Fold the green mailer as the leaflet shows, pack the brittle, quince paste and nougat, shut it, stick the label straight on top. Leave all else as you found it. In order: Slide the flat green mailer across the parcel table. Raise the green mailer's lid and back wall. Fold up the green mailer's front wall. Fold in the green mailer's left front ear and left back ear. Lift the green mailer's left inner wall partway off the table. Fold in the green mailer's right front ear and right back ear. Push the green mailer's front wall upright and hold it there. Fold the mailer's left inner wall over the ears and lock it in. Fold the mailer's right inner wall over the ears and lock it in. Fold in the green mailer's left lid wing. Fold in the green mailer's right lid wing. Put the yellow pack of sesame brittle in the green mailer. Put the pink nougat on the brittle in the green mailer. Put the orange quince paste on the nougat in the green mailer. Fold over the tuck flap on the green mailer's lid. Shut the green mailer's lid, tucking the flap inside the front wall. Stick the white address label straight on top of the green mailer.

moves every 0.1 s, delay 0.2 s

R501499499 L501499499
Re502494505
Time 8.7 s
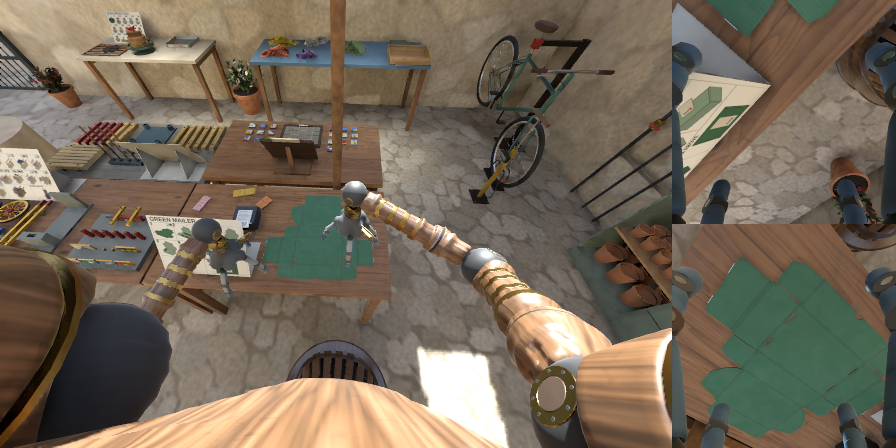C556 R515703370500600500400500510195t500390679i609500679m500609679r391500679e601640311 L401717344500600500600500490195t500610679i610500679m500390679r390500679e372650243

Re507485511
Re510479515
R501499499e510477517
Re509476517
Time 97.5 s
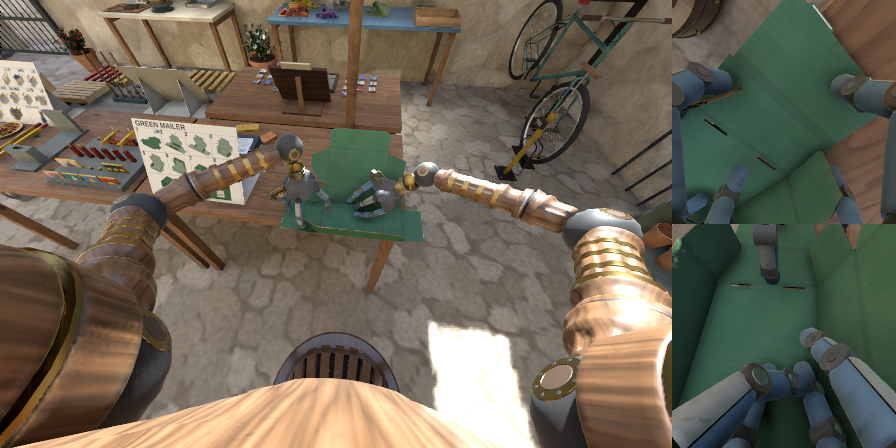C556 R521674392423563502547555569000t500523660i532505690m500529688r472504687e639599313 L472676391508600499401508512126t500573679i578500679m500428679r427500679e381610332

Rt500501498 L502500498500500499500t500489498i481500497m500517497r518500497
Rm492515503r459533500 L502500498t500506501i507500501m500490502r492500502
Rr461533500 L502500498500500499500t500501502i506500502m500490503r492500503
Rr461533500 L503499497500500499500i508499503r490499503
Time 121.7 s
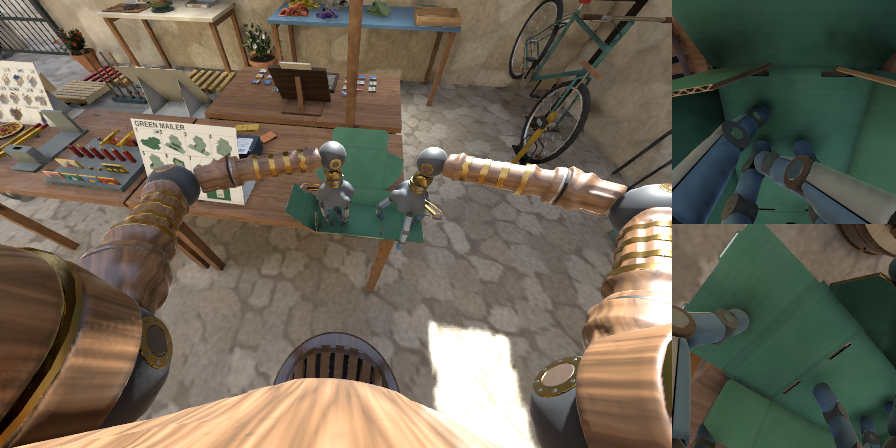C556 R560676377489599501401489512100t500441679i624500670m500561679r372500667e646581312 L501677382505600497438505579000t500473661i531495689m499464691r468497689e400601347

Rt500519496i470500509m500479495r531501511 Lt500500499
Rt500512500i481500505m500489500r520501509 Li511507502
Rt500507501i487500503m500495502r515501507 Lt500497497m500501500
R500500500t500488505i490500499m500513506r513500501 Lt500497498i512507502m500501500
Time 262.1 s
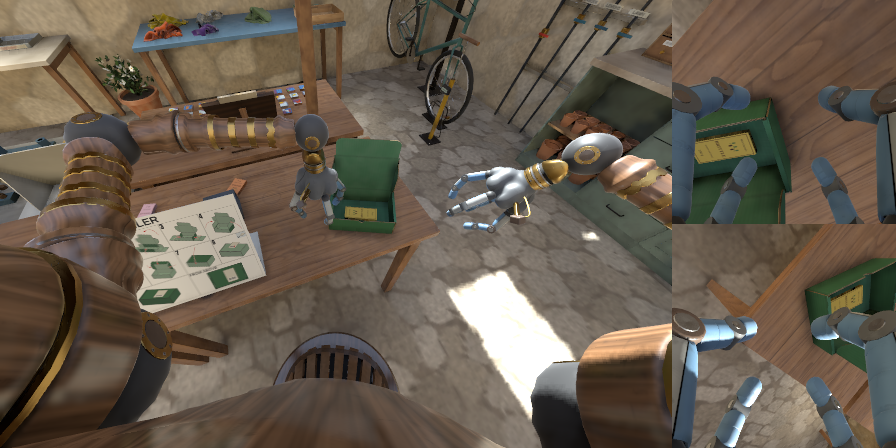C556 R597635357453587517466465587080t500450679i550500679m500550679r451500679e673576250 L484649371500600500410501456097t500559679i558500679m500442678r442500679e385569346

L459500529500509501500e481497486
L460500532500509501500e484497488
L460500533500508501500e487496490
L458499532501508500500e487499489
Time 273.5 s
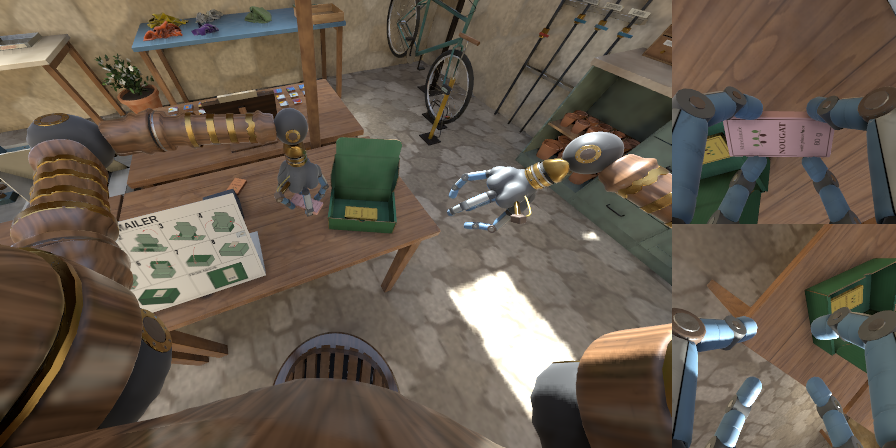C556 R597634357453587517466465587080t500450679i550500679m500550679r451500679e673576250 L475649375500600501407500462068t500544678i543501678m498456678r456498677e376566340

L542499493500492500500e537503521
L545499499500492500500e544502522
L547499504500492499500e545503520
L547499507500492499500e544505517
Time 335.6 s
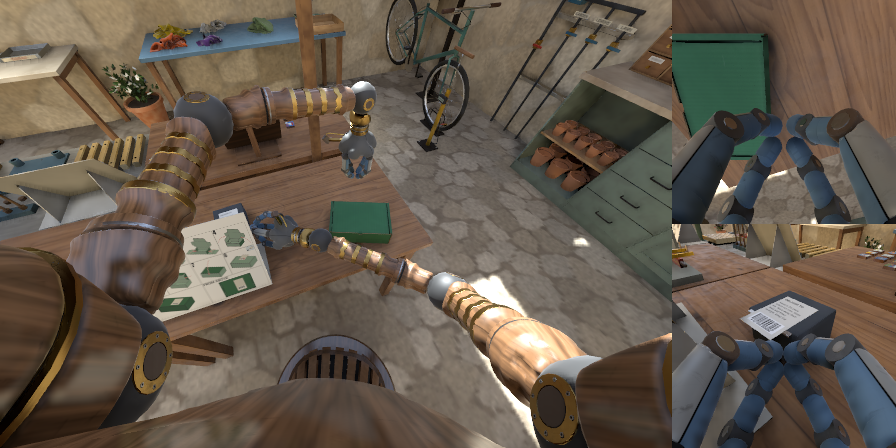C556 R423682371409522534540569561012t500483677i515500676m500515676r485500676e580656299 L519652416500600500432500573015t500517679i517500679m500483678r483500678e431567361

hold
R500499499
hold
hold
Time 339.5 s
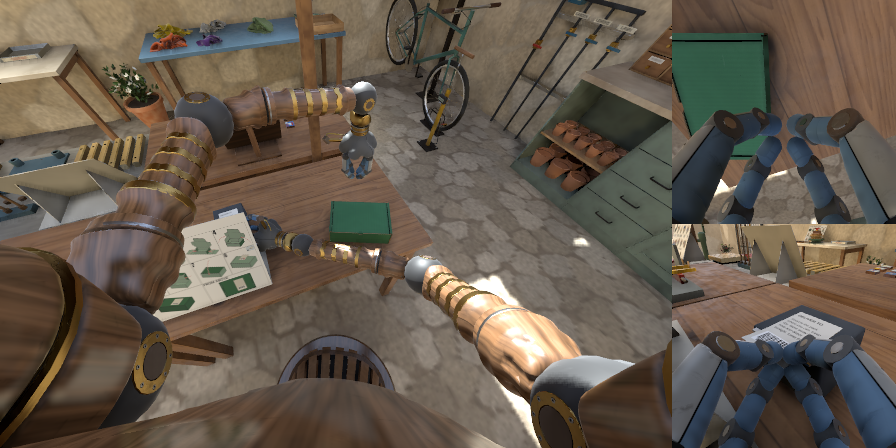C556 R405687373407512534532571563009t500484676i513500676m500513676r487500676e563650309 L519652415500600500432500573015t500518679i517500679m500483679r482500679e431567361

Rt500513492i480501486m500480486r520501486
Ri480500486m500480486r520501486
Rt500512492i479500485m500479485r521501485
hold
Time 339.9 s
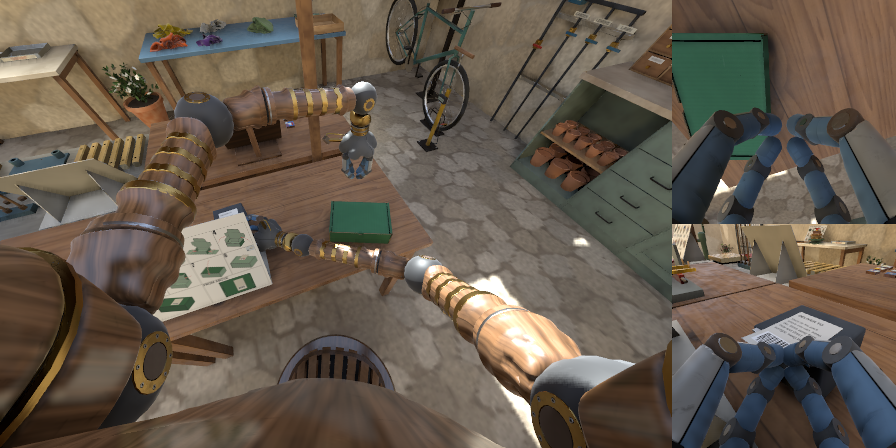C556 R405687373407512534532571563003t500488674i510500674m500511674r490500674e563650309 L519652415500600500432500573015t500518679i517500679m500483679r482500679e431567361

hold
hold
R501500497
hold
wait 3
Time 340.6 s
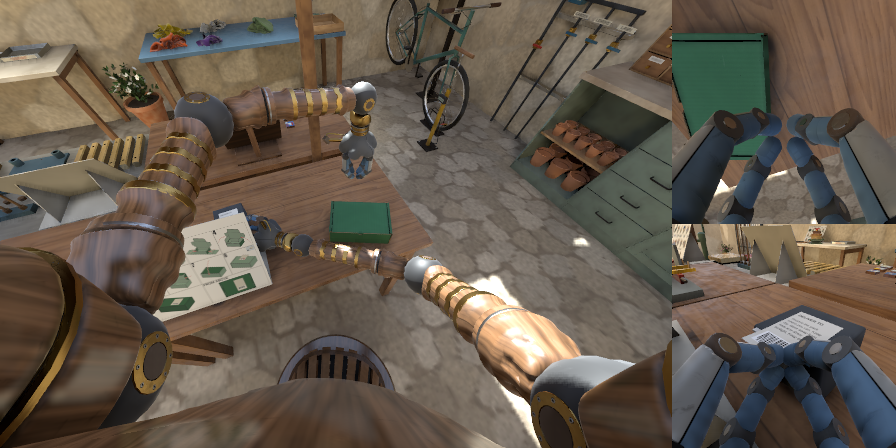C556 R405687372407512534532571563003t500488674i510499674m501510674r490500674e563650309 L519652415500600500432500573015t500518679i517500679m500483679r482500679e431567361

hold
R501496497
R501494497
R501493498
R501492498
R501491499i479501485m499479486
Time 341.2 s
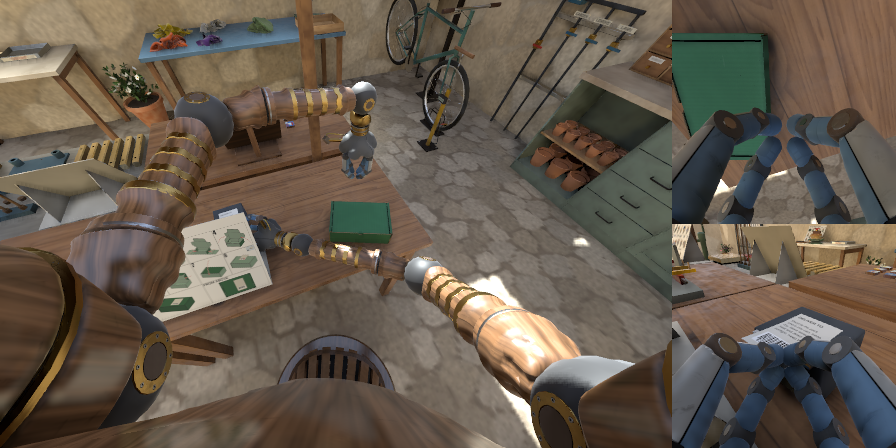C556 R405686372407512534532570563003t500488674i510499674m501510674r490500674e564650308 L519652415500600500432500573015t500518679i517500679m500483679r482500679e431567361

R500491499
R500490500
R500489501
R500488501
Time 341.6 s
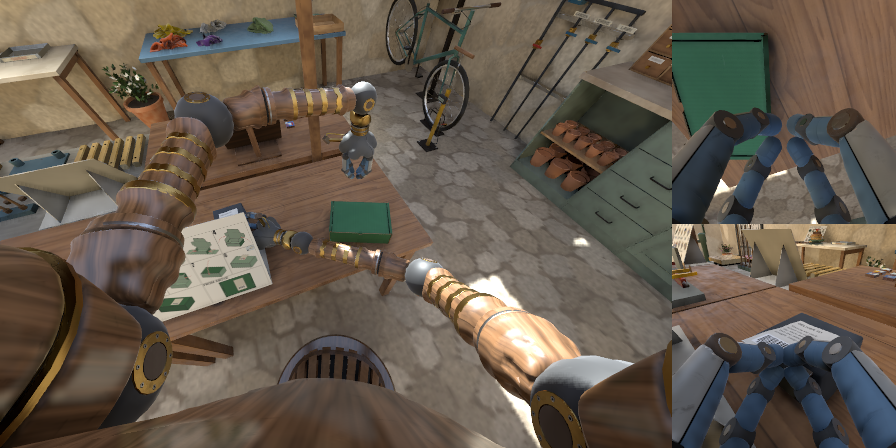C556 R405682373407512534532571563003t500488674i510499674m500510674r490499674e564651308 L519652415500600500432500573015t500518679i517500679m500483679r482500679e431567361

R500487501
R501486502
R501485502
R503485503
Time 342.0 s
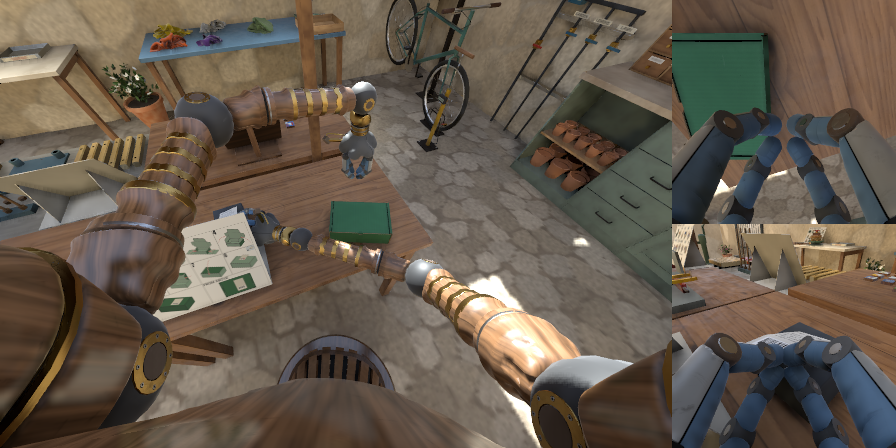C556 R405677374407512534532571563003t500488674i510499674m500510674r490499674e564651307 L519652415500600500432500573015t500518679i517500679m500483679r482500679e431567361

R505485503
R509485505
R512487506
R508492503
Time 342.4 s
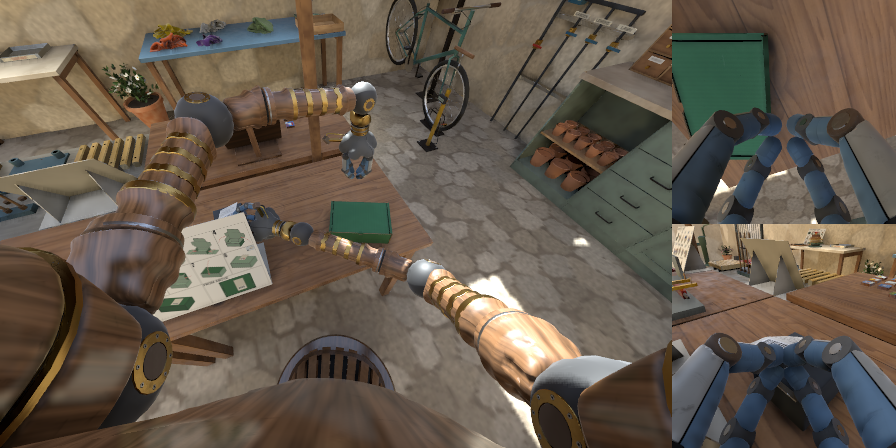C556 R406671376407512534532571563003t500488674i510499674m500510674r490499674e565652307 L519652415500600500432500573015t500518679i517500679m500483679r482500679e431567361

R503497499
hold
hold
hold
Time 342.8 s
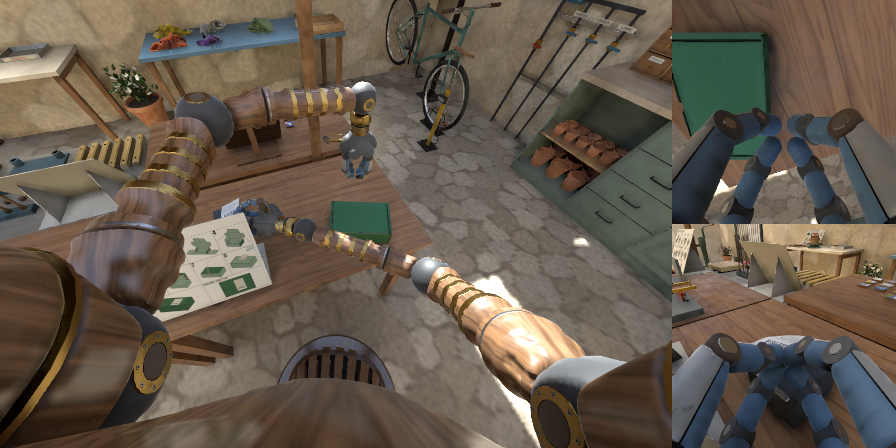C556 R409669377407512534532571563003t500488674i510499674m500510674r490499674e568650308 L519652415500600500432500573015t500518679i517500679m500483679r482500679e431567361

hold
R513497502e512493508 L502501497
R526495506500501499500t500512493i479502485r522501484e524492507 L504502495
R533494508499502499500e529493504 L506503494
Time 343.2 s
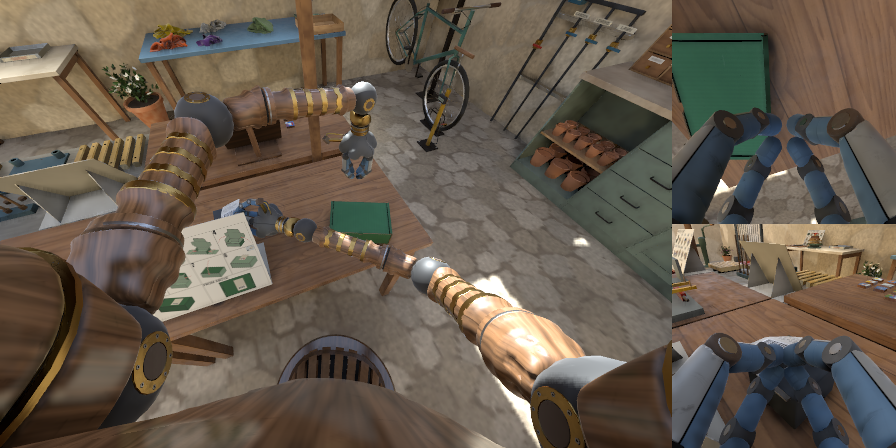C556 R409669377407512534532571563003t500488674i510499674m500510674r490499674e568650308 L519652415500600500432500573015t500518679i517500679m500483679r482500679e431567361

R534493506498502500500e528495500 L506503494
R537493504497503499500e528500493 L505504495
R539494502497504498500e528504486 L504504495
R541494500497504498500e527508480 L504503495
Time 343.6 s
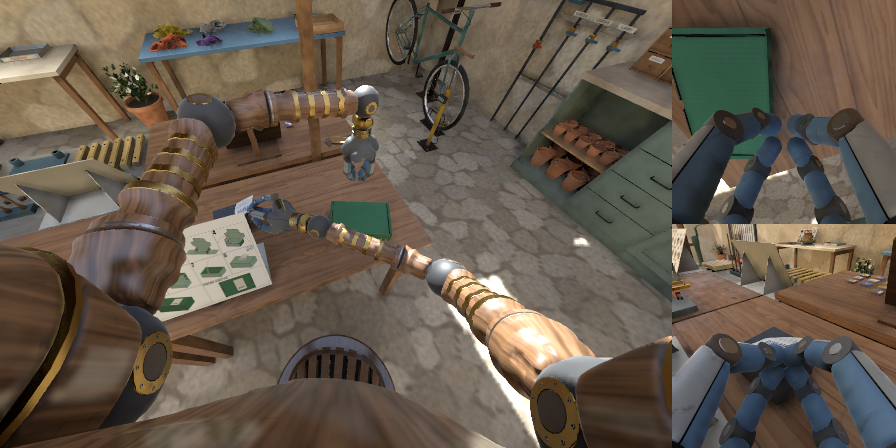C556 R424667381408514537535572561002t500488675i510500674m500510674r490500674e579650307 L521654413500600500432500573015t500518679i517500679m500483679r482500679e432567361

R543493500496505498500e525510475 L504503495
R544493500496505498500e524509474 L504503495500501500500
R544493499496505498500e523507476 L505503495
R544493499495505498500e522505477 L505504495
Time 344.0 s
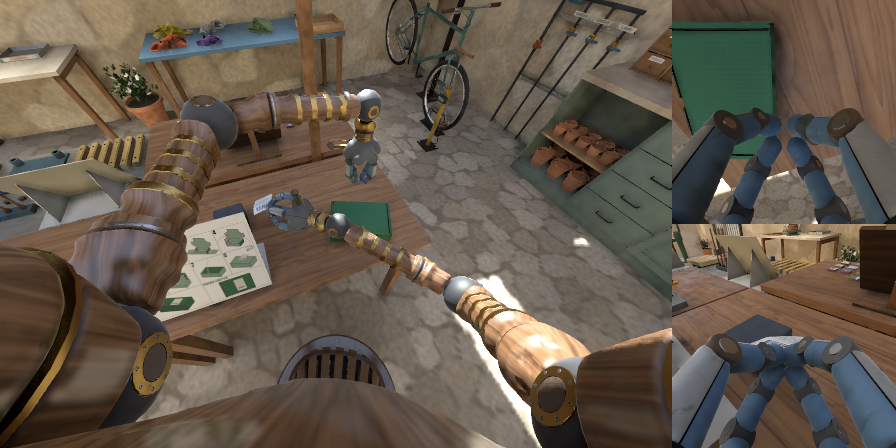C556 R442664382411519542541573554002t500488675i510500674m500510674r490500674e590655296 L523656412500600500432500574015t500518679i517500679m500483679r482500679e433569361

R544493500495505498500e521503478 L504504495
R544493500496506498500e521501480 L504503495
R544494500496506498500 L504503495
R544494500495505498500 L504503494
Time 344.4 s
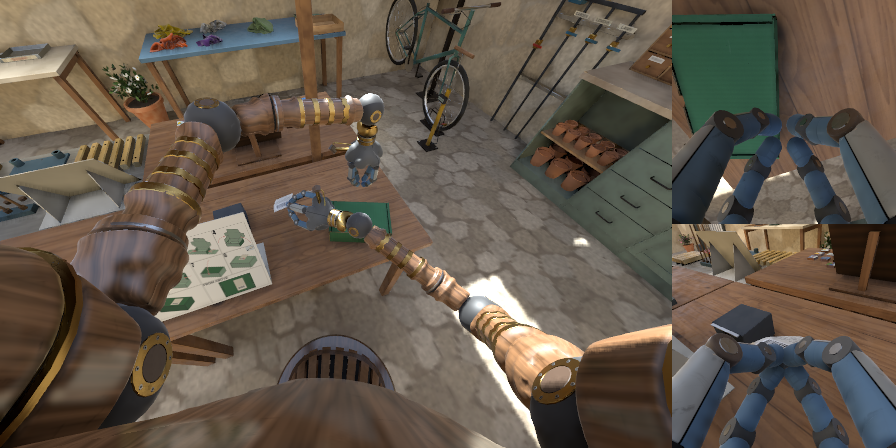C556 R461662382416524548547576545002t500488675i510500674m500510674r490500674e599659283 L525658410500600500433500574015t500518679i517500679m500483679r482500679e434570361

R543494500495505497500e522496486 L503503495
R542495499496505497500e522494487 L502502497
R542496499496505498500e522493487
R541497499496504498500
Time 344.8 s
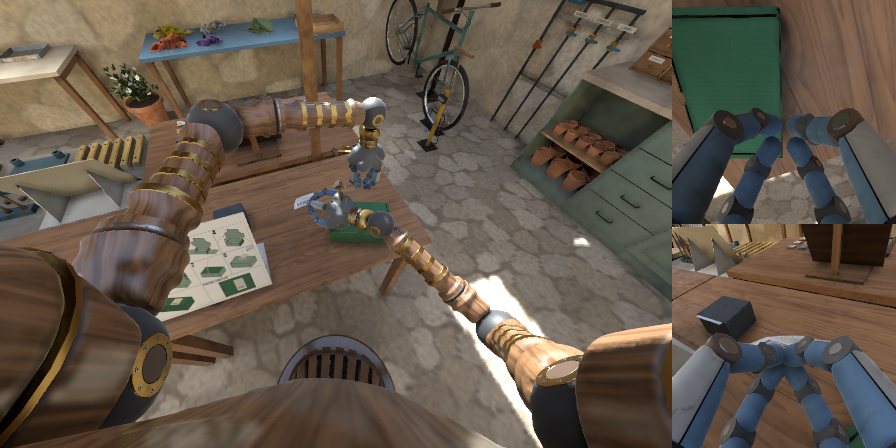C556 R480660383421530553553576536002t500488675i510500674m500510674r490500674e608659274 L526659409500600500433500574015t500518679i517500679m500483679r482500679e435571361

R540498499496504498500
R539499499497504498500
R537500498497504498500e522490489
R537502498497504498500
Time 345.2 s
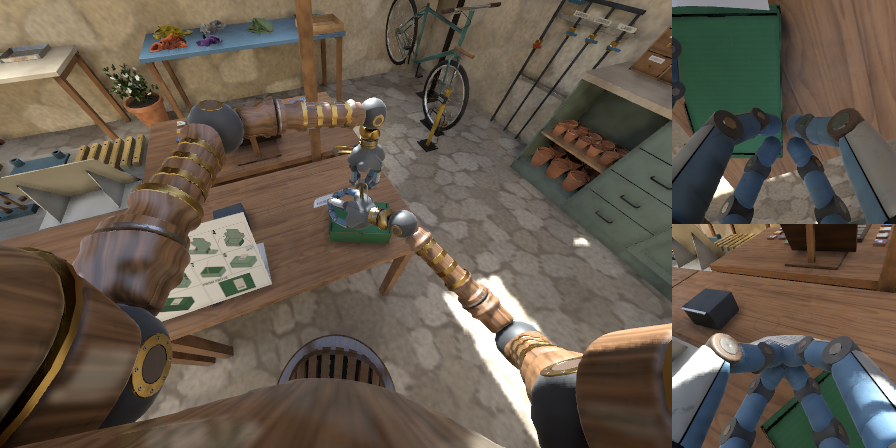C556 R499659383426535557557577528002t500488675i510500674m500510674r490500674e617657267 L527660409500600500433500574015t500518679i517500679m500483679r482500679e435571361

R537502498497503499500
R536502498497503499500
R536501498497503498500e520487490
R535501498497503498500e521485491
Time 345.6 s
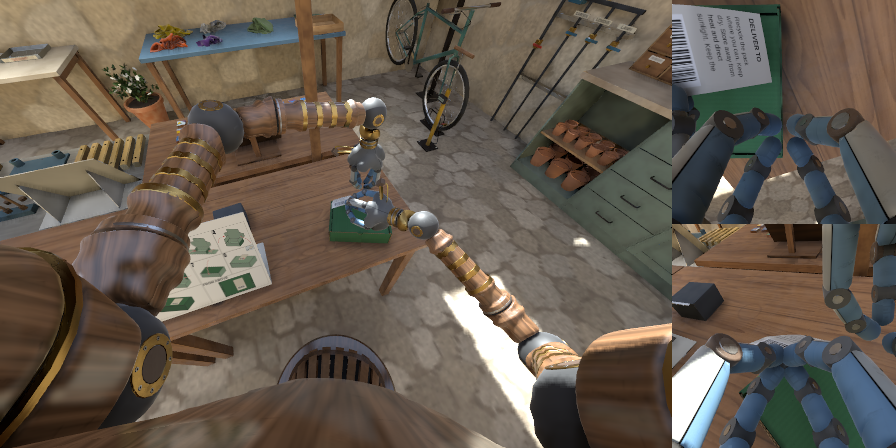C556 R515660383429538559560577522002t500488675i510500674m500510674r490500674e626653260 L526659409500600500433500574015t500518679i517500679m500483679r482500679e435571361

R533502498497503498500e518487491
R520501498498502499500t501511492i479503485m499480486r522502483e510492496
Re504497501
hold
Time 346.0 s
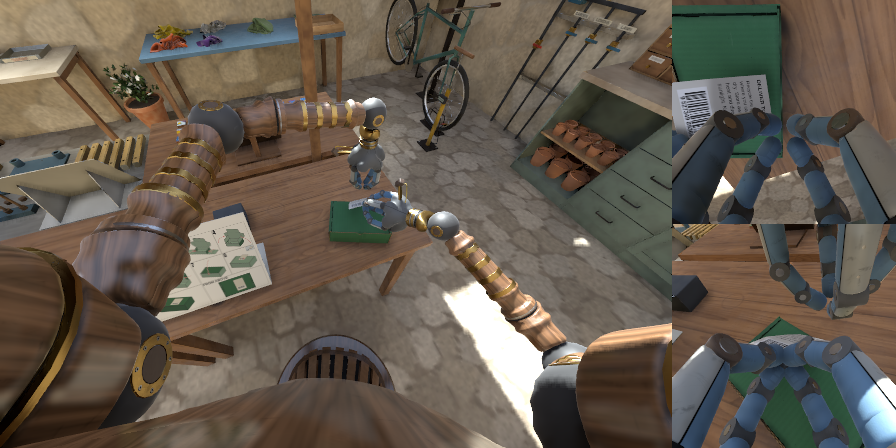C556 R530661382433543561563576515002t500488675i510500674m500510674r490500674e634648254 L526660409500600500433500574015t500518679i517500679m500483679r482500679e435571361

Rt501510494m500479485r521500486
hold
hold
hold
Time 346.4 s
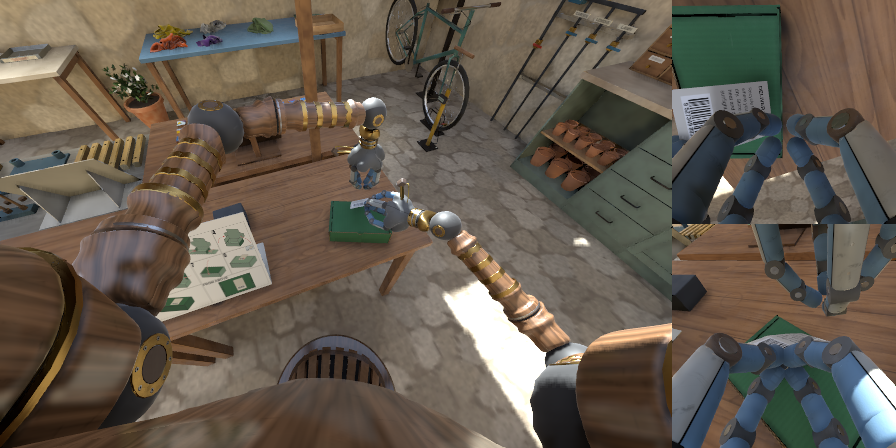C556 R531661382433543561563576515002t500489674i510500674m500510674r490500674e635647253 L526659409500600500433500574015t500518679i517500679m500483679r482500679e435571361

R498499499 L498499499
hold
Rt501511493i480503486r522500484
hold
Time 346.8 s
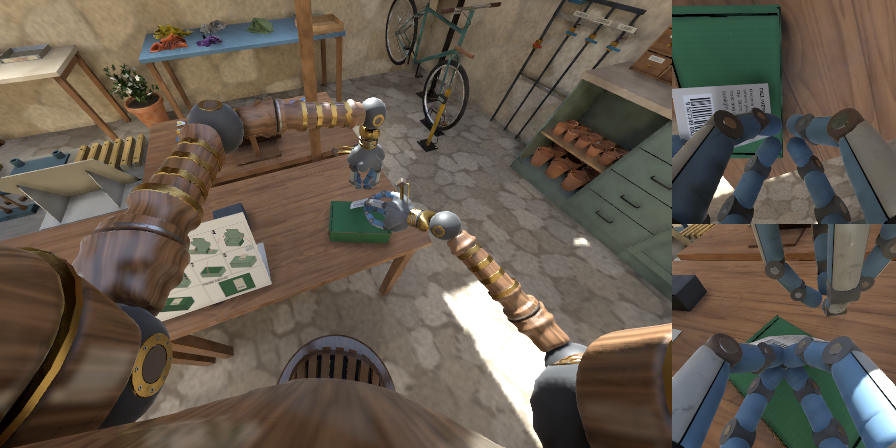C556 R530661382433543561563576515002t500489674i510500674m500510674r490500674e635647253 L526659409500600500433500574015t500518679i517500679m500483679r482500679e435571361

hold
R498505499499500502500 L498504496496500500500
R498511498497501504500 L497509494492500500500e510507500
R499513496496501505500 L496511494491500500500e509510499
R500511495495501505500t501510493r522501483 L496510493491500500500
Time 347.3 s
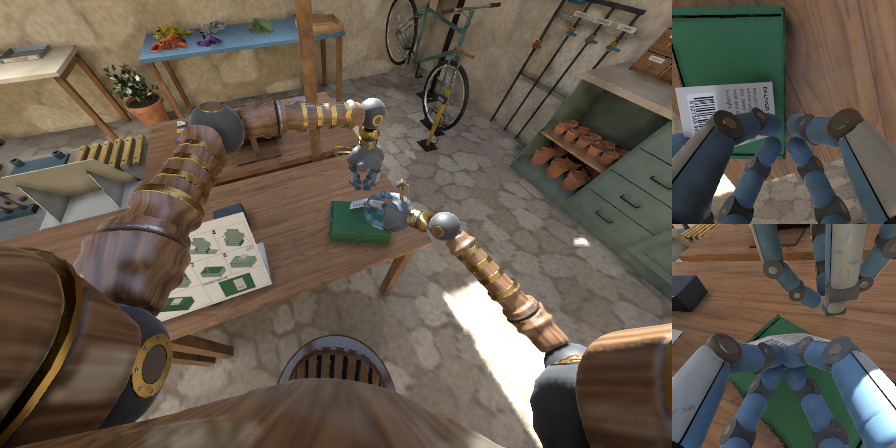C556 R530663382432542561561578514002t500489674i510500674m500510674r490500674e634647253 L526661408499600496433503574015t500518679i517500679m500483679r482500679e435572361

R501510495493501505500 L497511492491500500500
R502510494491502505500 L497511493491500501500
R503510495490503506500t501510494r521500485 L496511493491499501500
R503510496489503506500 L496511493491499500500
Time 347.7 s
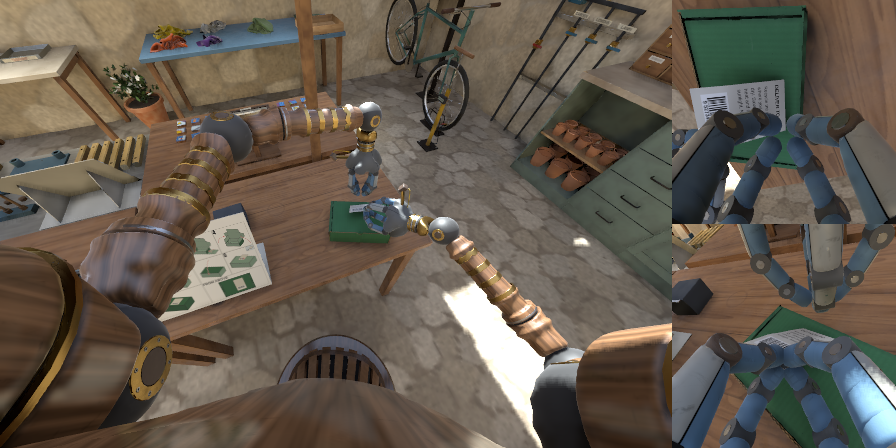C556 R531668380430542558555583505002t500489674i510500674m500510674r490500674e634648251 L525666405499598482433513573015t500518679i517500679m500483679r482500679e438576361

R501510496488502506500e500499504 L497511493491500500500
R501510497488502506500e500499505 L497510494492500501500
R501510498490502505500e499501505 L498506495
R499507498493502503500e499501505 L498501497499500500500
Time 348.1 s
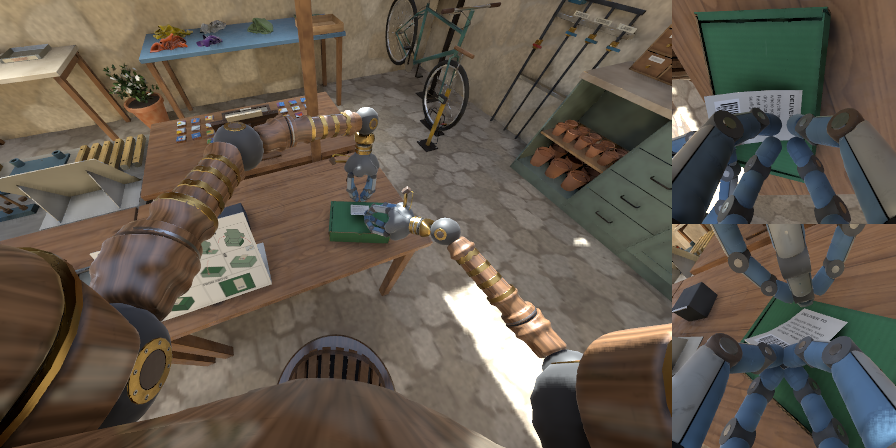C556 R532673379429545553547588488002t500489674i510500674m500510674r490500674e633649250 L524671402499595468432523570015t500518679i517500679m500483679r482500679e443582360

R499503498 L498498499
R499500499499500500500
Rt501510494i481502487r522500484
hold
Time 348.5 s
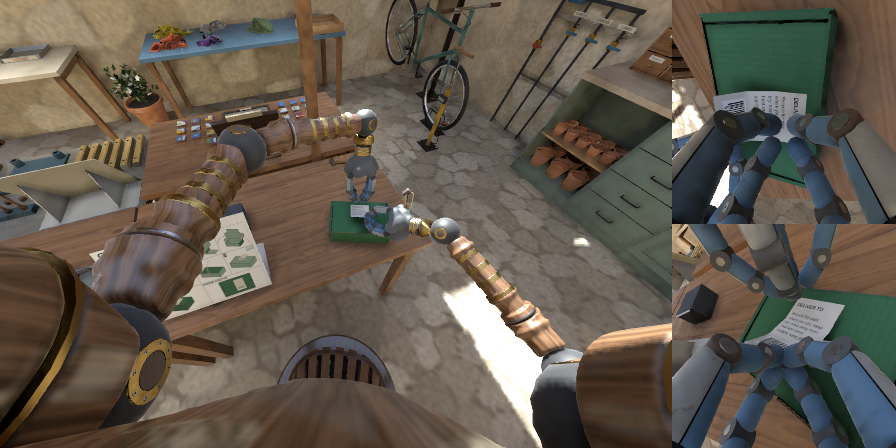C556 R532676378428547551543588480002t500489674i510500674m500510674r490500674e633649251 L523672401499594466432524569015t500518679i517500679m500483679r482500679e445584360

L499501498
L499507494
L498513490
L498515489e500507499
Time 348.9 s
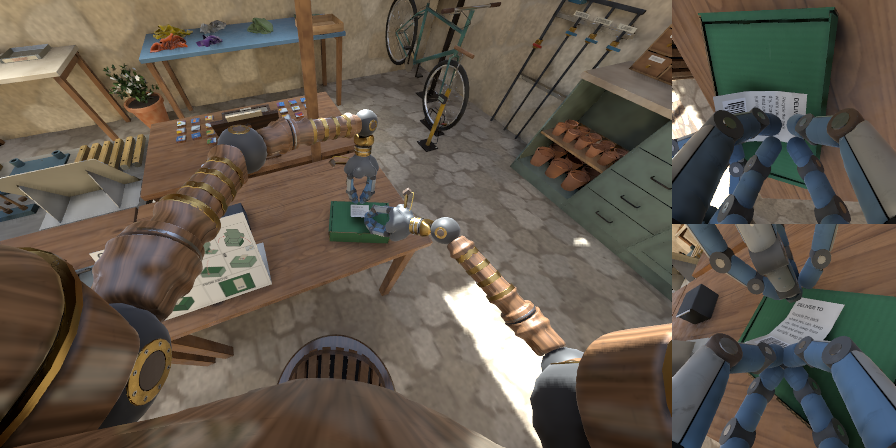C556 R532676378428547551542588479002t500489674i510500674m500510674r490500674e633649251 L523673400498594466432524569015t500518679i517500679m500483679r482500679e445584360

L498513492
Rt501510494r523501483 L499509495
L499507497
Rt501509494 L499506498
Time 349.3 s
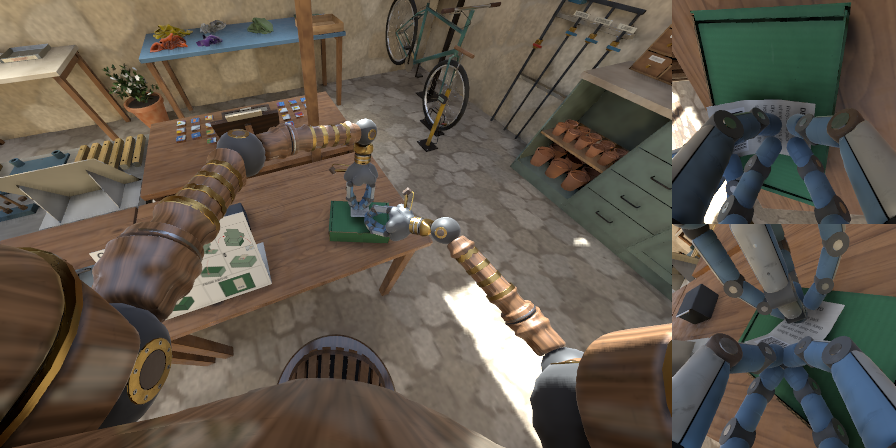C556 R532676378428547551543588479002t500489674i510500674m500510674r490500674e633649251 L523679397498594466432524569015t500518679i517500679m500483679r482500679e443586359

Rt501509494 L499506498
hold
R499500499
Rt501509494r523501482 L499503498t500503502
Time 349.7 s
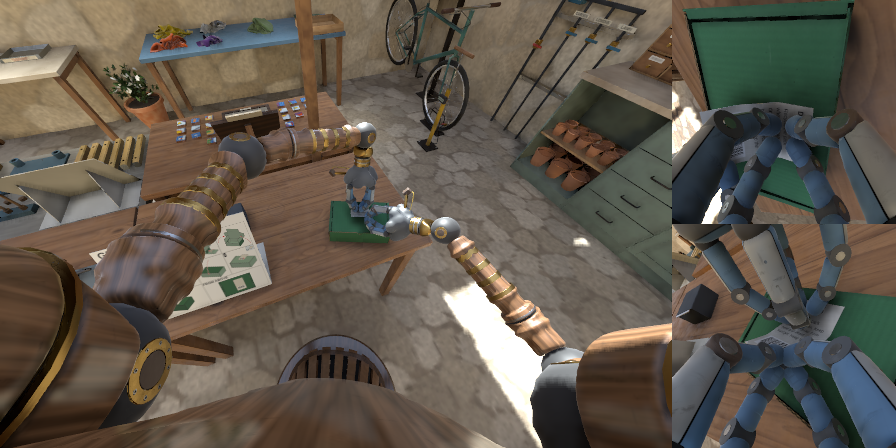C556 R532676379428547551543588479002t500489674i510500674m500510674r491500674e633649251 L523681397499594466432524569013t500516678i517500679m500483679r483499678e444588359

Rt501509494
R499498500t501509494 Lt500504502r498501501
Rt501509495i483503489m500480486r523501483 L499503497
R499497500t501508496i484503490m500481487r522501484 Lt500505502r498502501
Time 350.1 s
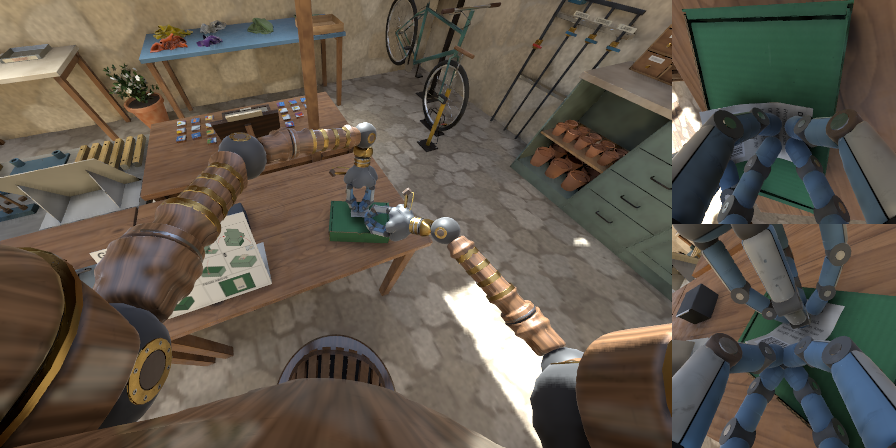C556 R532676379428547551543588479002t500489674i510500674m500510674r491500674e633649251 L523681397498594466432524569013t500515678i517500679m500483679r483499678e444588359

Rt501506497i488502493m500486491r516501489 Lt500505503
R499497499t500502499i496501498m500495497r506500497 Lt500505503r497502501
R499497499t500500499i499500500m500499500r501500500 Lt500506503
R499497500t500499500i501500500m500501500r499500500 Lt500506503r497501502
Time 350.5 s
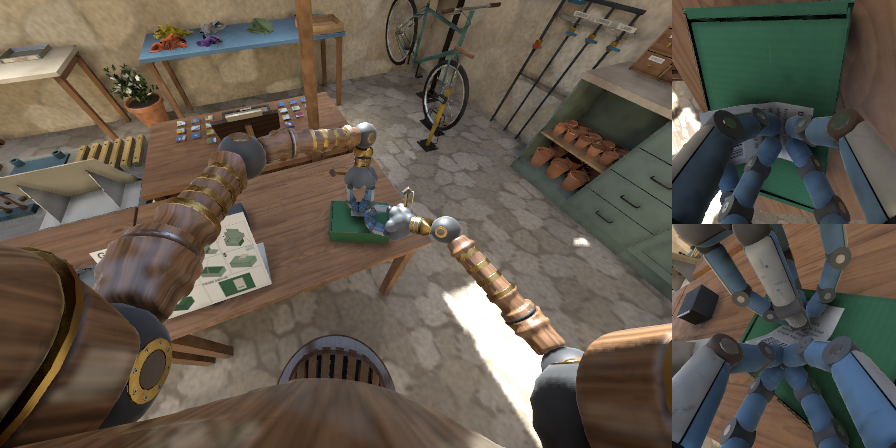C556 R532675379428547551543588479003t500488675i510500674m500511674r490500674e633649252 L523681397498594467432524569013t500516678i517500679m500483679r483500678e444588359

R499497500t500499499i501500499m500501499r499500499 Lr497501502
Lt500507504
hold
Rr500499499
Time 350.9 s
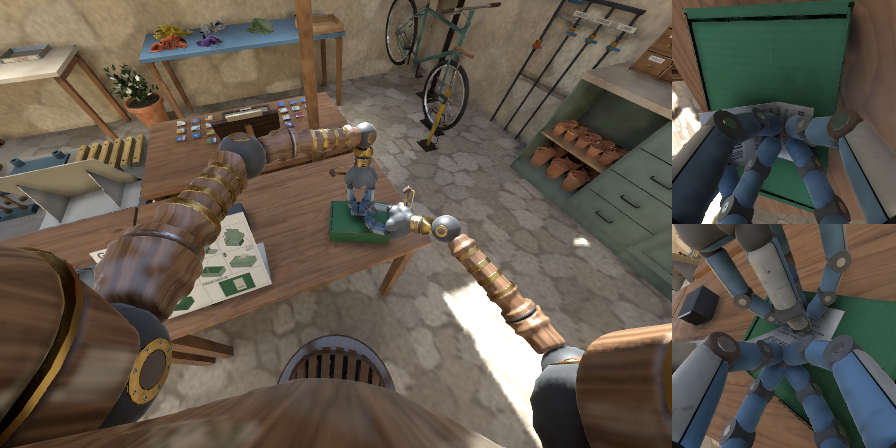C556 R532674379428547551543588479008t500486675i512499675m500513675r488501675e633649252 L523681397498594466432524569014t500516678i517500679m500483679r483500678e444588359

Lt500508504r496501502
R500499497
R501499495 Lt500509504
R502498495r500498499
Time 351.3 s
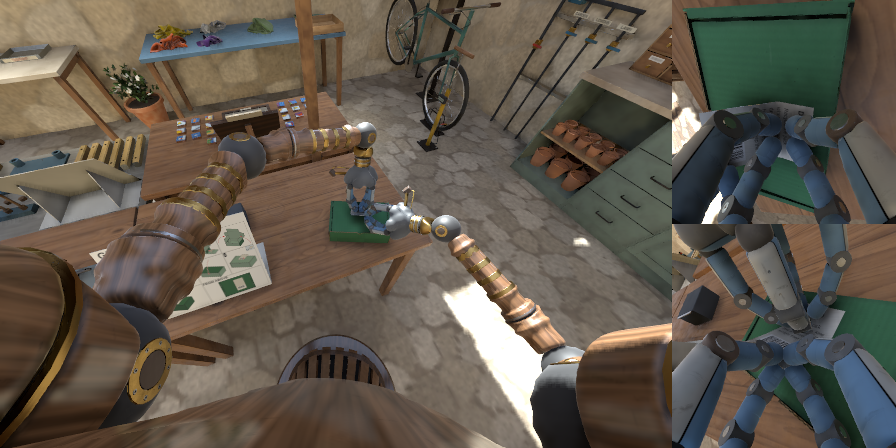C556 R532674379428547551543588479008t500486675i512499674m500514675r488501674e633649252 L523681397498594466432524569014t500516678i517500679m500483679r483500678e444588359

R502497494i501500500m500501500r499498499
R503497494t500496503i505500503m500504502r495499502 Lt500509504r495501502
R504498494t500495503i506500503m500504502r494500503 Lt500510504
R503499494t500495503i506500503m500504502r494500503
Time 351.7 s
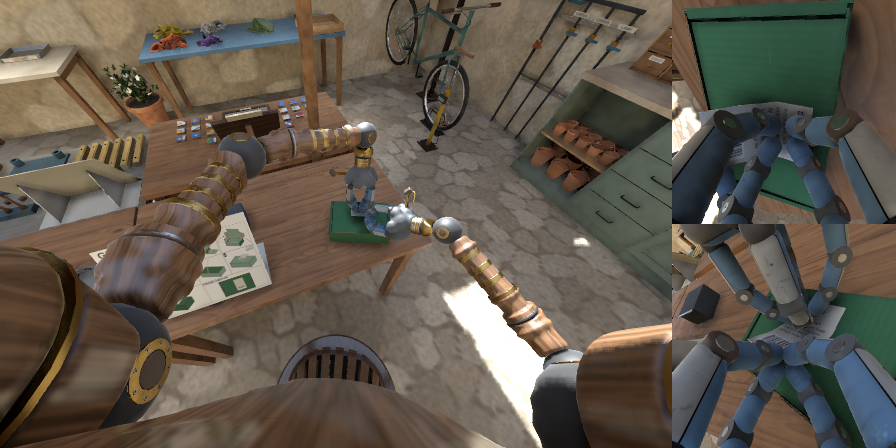C556 R533674377428547551542588479011t500486675i513500674m500516676r487500674e633649250 L524681397499594466432524569014t500516678i517500679m500483679r483500679e444588359

R503499494t500496502i505500502m500504502r496500502 Lr496500502
R503499494r497500502
R504499493t500498501m500502501
R505498492i502500501r498500501 Lt500510505
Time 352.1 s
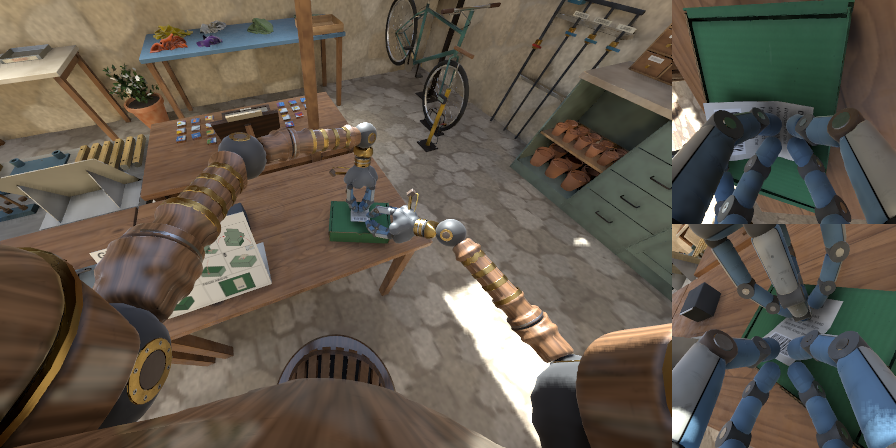C556 R535674375428547551543588479020t500480678i519500677m500520678r481500677e634648248 L523681397499594466432524569015t500517678i517500679m500483679r482501679e444588359

R506496491t500498501i503500501m500502501r498500501 Lr496499502
R506495490500500500500t500498500r498500500
R507495489t500497500m500503500r498500500
R508494488m500502500r498500500 Lr496499502
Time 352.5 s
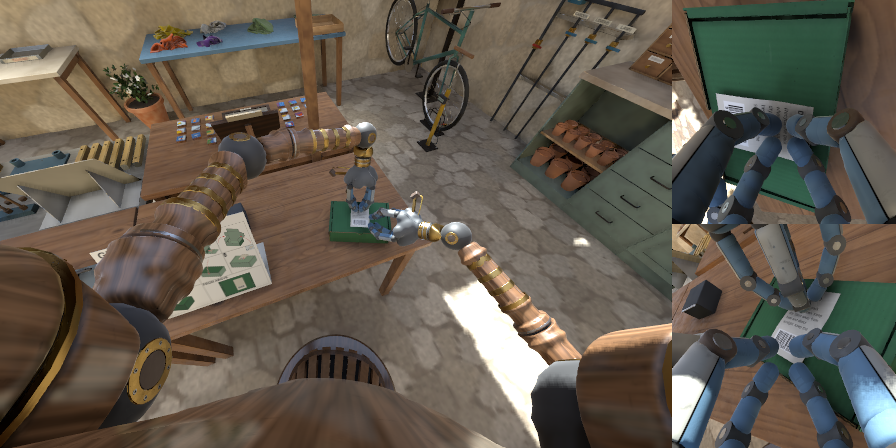C556 R538673372428547551542588479023t500478679i522500679m500521679r478500679e636647244 L524681397499594466432524569015t500517678i517500679m500483679r482501679e444588359

R508494488t500499500
R504496492
Lt500511505
hold
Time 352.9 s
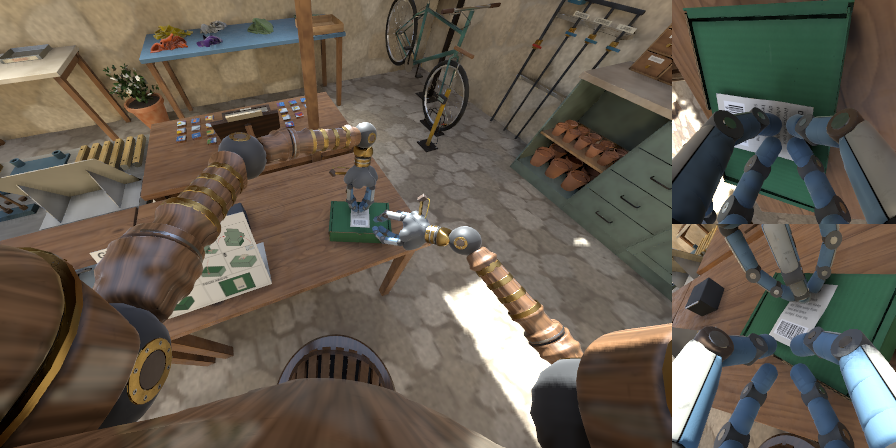C556 R542671367428547551542588479028t500476679i523500679m500523679r476500679e638645238 L523681397499594466432524569015t500517679i517500679m500483679r482500679e444588359

hold
hold
hold
R510491497t500497500i504500500m500504500r497500500e508491498 L498499498501500500500
R520484494i503500500m500503500e514485493 L499495496504500500500
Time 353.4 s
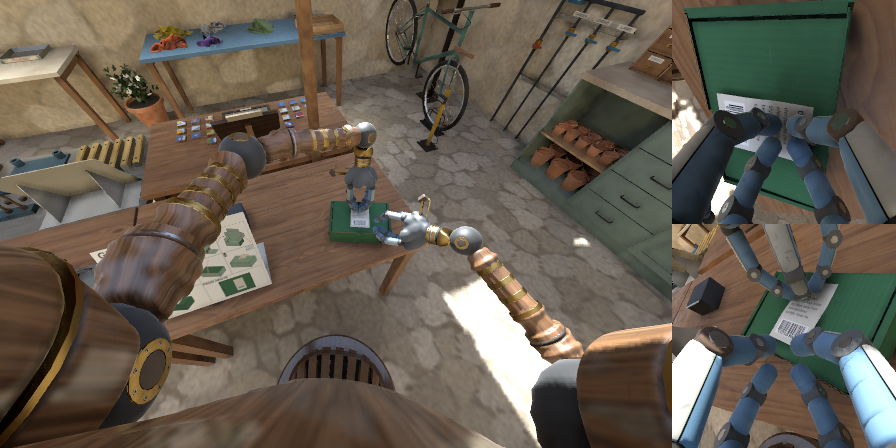C556 R541670367428547551542588479028t500476679i523500679m500523679r476500679e639645238 L524681397499594466432524569015t500517679i517500679m500483679r482500679e444588359

R522482493t500494500i507500500m500506500r494500500 L500493492507500500500r499500501
R519484494499500500500t500498500i503500500m500502500r497500500 L501493488510500499500t500505502r503500499
R516487498499501500500t500493500i507500500m500507500r493500500 L501495484513500499500t500497499
R513491501499502499500t500498500i503500500m500503500r497500500 L500499481514500499500t500492496r503500498e480489501
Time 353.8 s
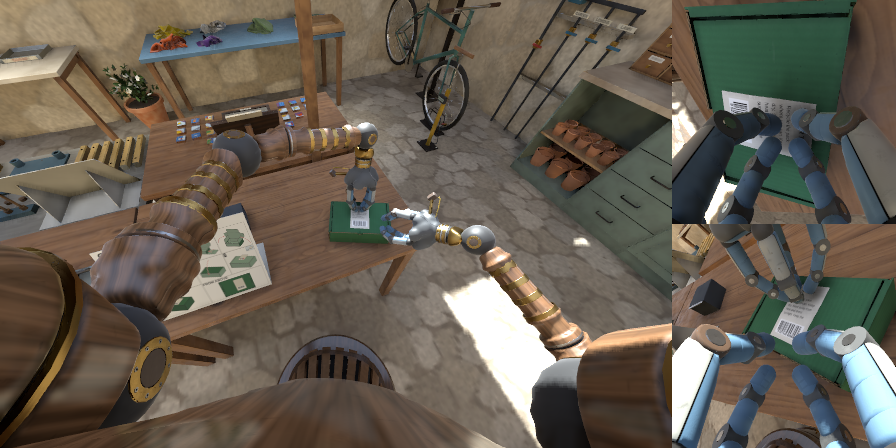C556 R548666365428547551542588479034t500473679i526500679m500526679r473500679e643640234 L524680395498596472432519571024t500526683i517500679m500483679r479500681e440586359

R511494503498502499500t500493500i508500500m500508500r492500500 L500501483513500499500t500491496
R510494504498502499500t500498500i503500500m500503500r497500500 L501503487510500499500
R510495504498502499500t500493500i507500500m500508500r493500500 L501505492506500499500
R510495503499502499500t500498500i502500500m500503500r498500500 L499507496503500499500
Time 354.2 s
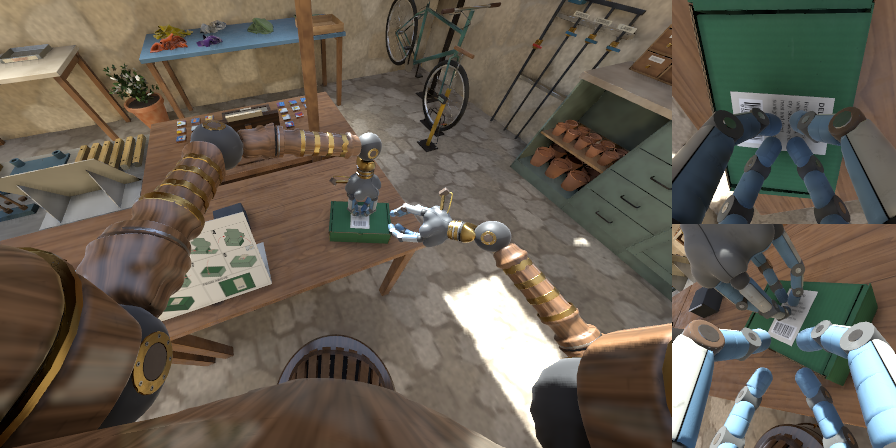C556 R555661366430549552543587476044t500468679i532500679m500532679r468500679e646637234 L525679389499600492432505573018t500520680i517500679m500483679r482500679e430581360

R510494503499503499500t500493500i507500500m500507500r493500500 L498507498502500500500
R510494504498503499500t500498500i503500500m500502500r497500500 L498506499502500500500
R510494504498502499500t500493500i508500500m500507500r492500500 L499504499
R510494503498502499500t500498500i503500500m500503500r497500500
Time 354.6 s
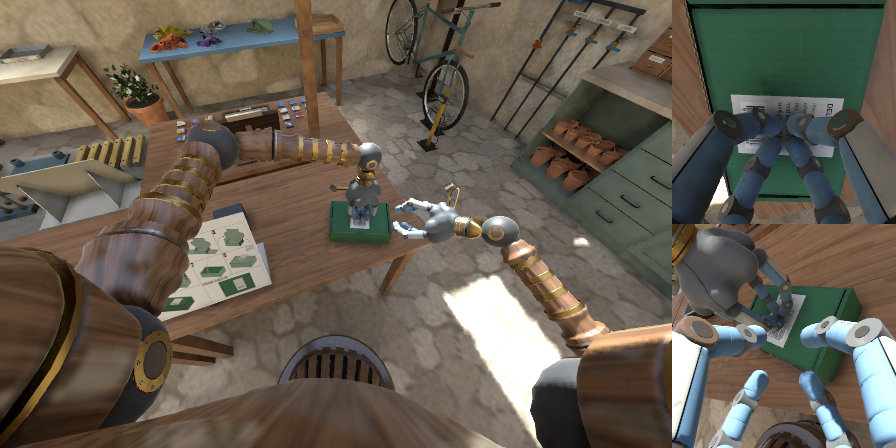C556 R560659367432551553543586472056t500462679i537500679m500538679r463500679e648635234 L525682387500600499432501573016t500518679i517500679m500483679r482500679e429582360

R510494504t500493500i507500500m500508500r493500500e506493504
R510494504499502499500t500498500i502500500m500503500r498500500e506492505 L499502499
R510495504498503499500t500493500i507500500m500507500r493500500 L499497497r499501501
R510494504498503499500t500498500i503500500m500502500r498500500 L499492495t500502501
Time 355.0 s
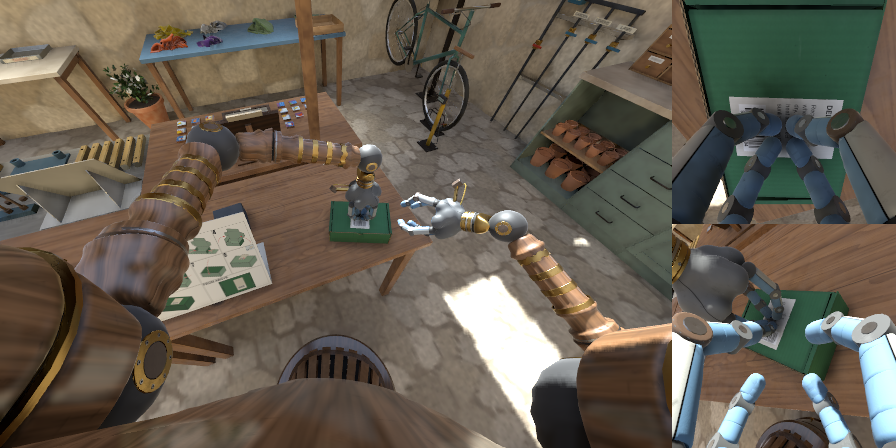C556 R565657370434553553543585469067t500457679i543500679m500543679r457500679e650633236 L525682388500600500432499573014t500517678i517500679m500483679r483499678e429582360

R510493503499502499500t500493500i508500500m500507500r493500500 L499491490t500501500
R509494503499502499500t500498500i502500500m500502500r498500500 L498494484e497496500
R509494503498502499500t500493500i507500500m500507500r492500500 L498498481e497497500
R509494503498502499500t500491500i509500500m500509500r491500500 L498500482t500499500r501500499
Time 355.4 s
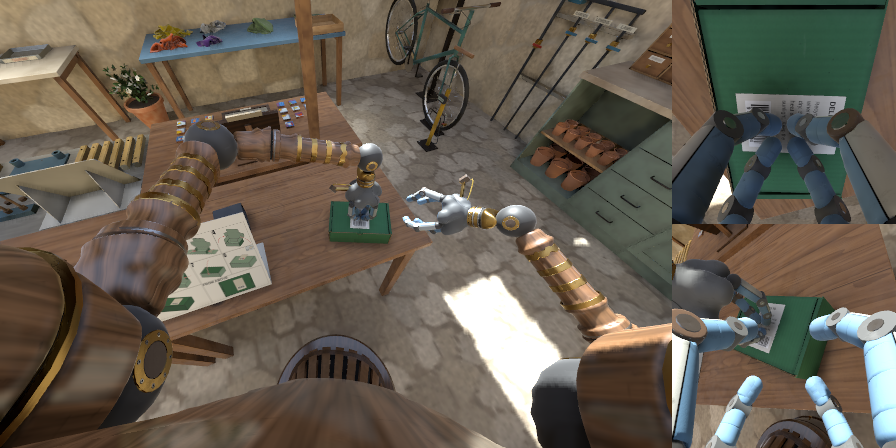C556 R570655371437555554543583465078t500451679i549500679m500549679r452500679e652630236 L525680385500600500432500573016t500518679i517500679m500483679r481500679e427581359

R506497502 L499504488
R501499500500501500500 L499506494
L499507497
R499499499 L499506498
